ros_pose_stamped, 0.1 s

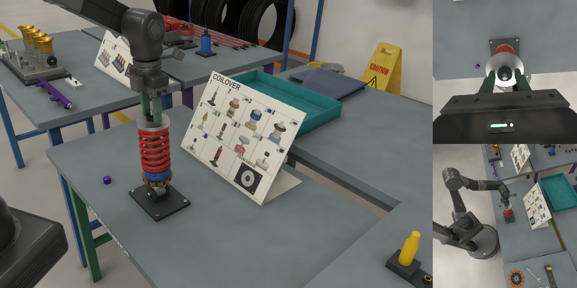R 472 -185 289, 0 0 -100, -48 -88 0, 43. Base. Camera -267 -629 724, 80 29 -52, 35 -94 2
pose: {position: {x: 0.4721, y: -0.1848, z: 0.2891}, orientation: {x: 0.969, y: -0.247, z: 0.001, w: 0.000}}
gripper: {position: 0.0429}
base: {forward: 0.0000, left: 0.0000, turn_left: 0.000}

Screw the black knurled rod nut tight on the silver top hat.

pose: {position: {x: 0.4726, y: -0.1844, z: 0.2894}, orientation: {x: 0.969, y: -0.247, z: 0.001, w: 0.000}}
gripper: {position: 0.0149}
base: {forward: -0.0001, left: -0.0001, turn_left: 0.000}
